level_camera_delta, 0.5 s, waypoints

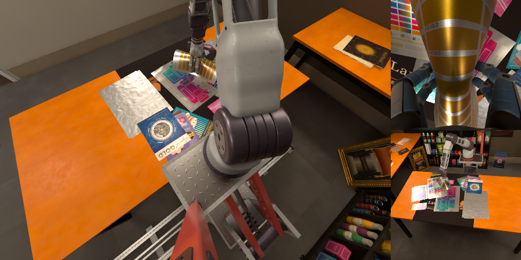R 10 570 668, 0 100 0, -34 0 -94, 73, tips 18 -47 147, 18 42 147, -18 42 147, -18 -43 147. Base. Camera 725, 0 92 40, 100 0 0

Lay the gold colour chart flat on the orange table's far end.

R499501501500500500498t500501500i500499500m500498500r500502500 B501655499
